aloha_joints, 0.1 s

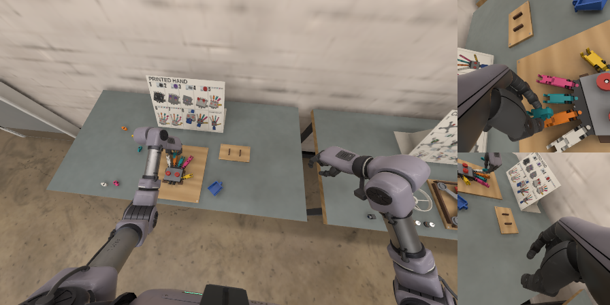R joints 3 50 135 66 -83 -6, 420 -302 299, 0 -1 -100, 71 70 -1, 13, tips 15 27 124, 22 66 125, 5 44 74, -11 40 66, -27 38 59. L joints 19 14 82 32 -91 -68, 508 336 71, -4 27 -96, -39 88 26, 4, tips 14 -32 124, 21 -59 125, 5 -44 63, -12 -43 55, -28 -40 51. Torso joints 604. Base. Camera 218 6 843, 39 4 -92, 11 -99 0
[0.338, 0.242, 1.438, 0.563, -1.580, -1.184, 0.04, 0.014, -0.032, 0.124, 0.021, -0.059, 0.125, 0.005, -0.044, 0.063, -0.012, -0.043, 0.055, -0.028, -0.040, 0.051, 0.058, 0.881, 2.350, 1.145, -1.443, -0.099, 0.14, 0.015, 0.027, 0.124, 0.022, 0.066, 0.125, 0.005, 0.044, 0.074, -0.011, 0.040, 0.066, -0.027, 0.038, 0.059, 0.604, 0.000, 0.000, 0.000]

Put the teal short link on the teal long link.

[0.418, 0.146, 1.317, 0.476, -1.645, -1.491, 0.00, 0.016, -0.047, 0.120, 0.020, -0.044, 0.120, 0.005, -0.045, 0.063, -0.012, -0.044, 0.055, -0.027, -0.040, 0.051, 0.056, 0.883, 2.351, 1.147, -1.439, -0.098, 0.14, 0.015, 0.027, 0.124, 0.022, 0.066, 0.125, 0.005, 0.044, 0.074, -0.011, 0.040, 0.066, -0.027, 0.037, 0.059, 0.604, 0.000, 0.000, 0.000]
